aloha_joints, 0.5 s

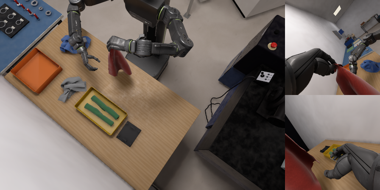R joints 94 39 -93 82 -44 33 -158, 606 -26 1042, -27 82 -51, 95 31 0, 41, tips 13 13 104, 18 65 105, 3 66 105, -10 66 102, -23 68 92. L joints 114 42 -76 75 142 -62 -35, 540 92 1286, 15 -55 -82, -21 79 -57, 0, tips 13 -45 101, 19 -50 107, 4 -34 100, -11 -39 102, -23 -40 92. Torso joints 649. Base. Camera 877 506 2095, -24 -16 -96, -55 84 0
[1.987, 0.734, -1.333, 1.300, 2.470, -1.082, -0.614, 0.00, 0.013, -0.045, 0.101, 0.019, -0.050, 0.107, 0.004, -0.034, 0.100, -0.011, -0.039, 0.102, -0.023, -0.040, 0.092, 1.635, 0.686, -1.628, 1.433, -0.762, 0.578, -2.765, 0.50, 0.013, 0.013, 0.104, 0.018, 0.065, 0.105, 0.003, 0.066, 0.105, -0.010, 0.066, 0.102, -0.023, 0.068, 0.092, 0.649, 0.000, 0.000, 0.000]

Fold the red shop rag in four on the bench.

[1.987, 0.734, -1.332, 1.301, 2.470, -1.082, -0.613, 0.00, 0.018, -0.070, 0.083, 0.016, -0.023, 0.094, 0.004, -0.035, 0.100, -0.011, -0.039, 0.102, -0.023, -0.040, 0.092, 1.638, 0.576, -1.696, 1.421, -0.824, 0.435, -2.654, 0.50, 0.012, 0.012, 0.104, 0.018, 0.065, 0.105, 0.004, 0.066, 0.105, -0.010, 0.067, 0.102, -0.023, 0.068, 0.092, 0.649, 0.000, 0.000, 0.000]
